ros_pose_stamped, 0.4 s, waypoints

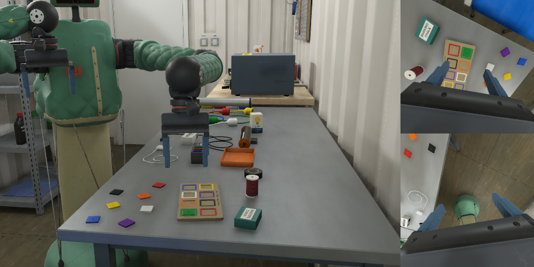R 683 -183 274, 0 0 -100, 0 -100 0, 110. L 1063 77 130, 13 -6 -99, -42 -91 0, 80. Camera 1857 -264 429, -87 42 -25, 43 90 -2
right_pose: {position: {x: 0.6832, y: -0.1834, z: 0.2739}, orientation: {x: 1.000, y: 0.000, z: -0.001, w: 0.000}}
right_gripper: {position: 0.1100}
left_pose: {position: {x: 1.0632, y: 0.0768, z: 0.1304}, orientation: {x: 0.974, y: -0.215, z: 0.068, w: 0.015}}
left_gripper: {position: 0.0798}

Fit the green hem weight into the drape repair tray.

finished: true
